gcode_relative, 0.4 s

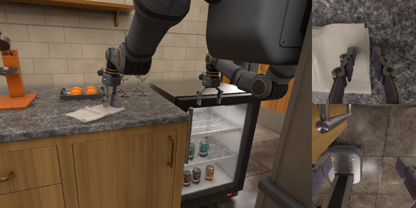R 532 -216 875, 0 0 -100, 0 -100 0, 106. L 654 274 882, 8 13 -99, 54 -84 -6, 31. Camera -249 369 1159, 89 -34 -30, -34 -94 3

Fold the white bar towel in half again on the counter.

T1 G91 G1 X-0.2 Y-0.3 Z0.1
T2 G91 G1 X-1.0 Y-0.7 Z-1.0 A0.0 B0.0 C0.0 S0.0
